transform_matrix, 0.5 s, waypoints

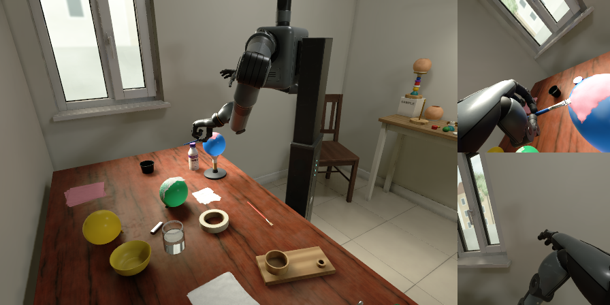R 533 -318 402, 67 48 -56, 72 -61 34, 96, tips 17 -36 107, 32 130 106, 6 131 107, -20 131 104. L 312 314 227, 31 17 -93, -92 -18 -34, 0, tips 17 -37 107, 24 -52 109, 6 -45 63, -14 -43 56. Base. Camera -357 1213 648, 45 -80 -40, -87 -49 -1
right matrix: 0.182 0.715 0.675 0.533 0.633 -0.610 0.477 -0.318 0.753 0.340 -0.564 0.402; gripper: 0.096; thumb: 0.017 -0.036 0.107; index: 0.032 0.130 0.106; middle: 0.006 0.131 0.107; ring: -0.020 0.131 0.104
left matrix: 0.224 -0.923 0.312 0.312 -0.969 -0.177 0.170 0.314 -0.102 -0.340 -0.935 0.227; gripper: 0.000; thumb: 0.017 -0.037 0.107; index: 0.024 -0.052 0.109; middle: 0.006 -0.045 0.063; ring: -0.014 -0.043 0.056
base: 0.000 0.000 0.000

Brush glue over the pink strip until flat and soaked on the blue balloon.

right matrix: 0.182 0.715 0.675 0.533 0.633 -0.610 0.476 -0.318 0.753 0.340 -0.564 0.402; thumb: 0.016 -0.037 0.105; index: 0.032 0.129 0.107
left matrix: 0.214 -0.917 0.337 0.313 -0.974 -0.225 0.005 0.328 0.071 -0.329 -0.942 0.210; thumb: 0.019 -0.041 0.105; index: 0.024 -0.048 0.106; ring: -0.014 -0.043 0.057
